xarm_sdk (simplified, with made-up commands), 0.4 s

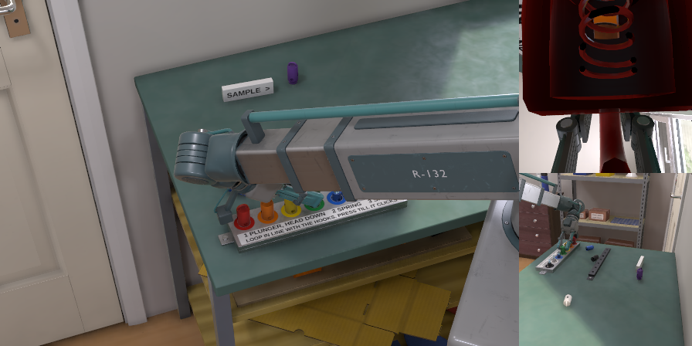R 459 -174 49, -59 -54 -60, 67 -74 0, 27. Base. Camera 82 825 1059, 31 -67 -67, -92 -38 -5
arm.set_servo_cartesian([459.2, -173.9, 49.0, 179.7, 53.0, 42.2])
arm.set_gripper_position(240)
base.move(0.0, 0.0, 0.0)

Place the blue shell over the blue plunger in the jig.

arm.set_servo_cartesian([459.2, -174.0, 52.8, 179.7, 52.9, 42.1])
arm.set_gripper_position(317)
base.move(-0.1, -0.1, 0.0)
